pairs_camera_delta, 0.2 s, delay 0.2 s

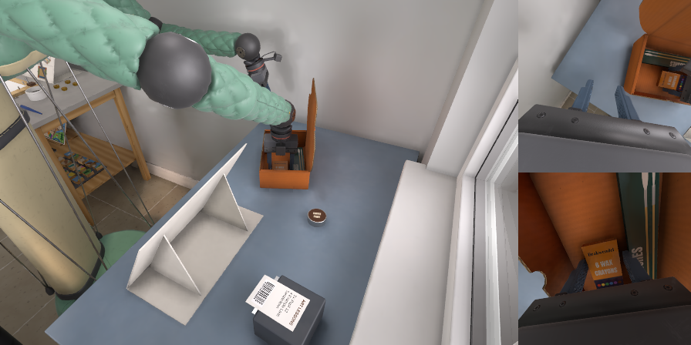R 76 -24 1082, 3 77 64, 100 2 -8, 64. L 39 -284 1175, 38 73 56, -11 64 -76, 41. Base. Camera 700, -4 -77 -64

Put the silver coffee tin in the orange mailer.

R: position x=-1 y=-23 z=-19 | L: position x=+0 y=+0 z=+0 | base forward=+0 left=+0 turn_left=+0.0
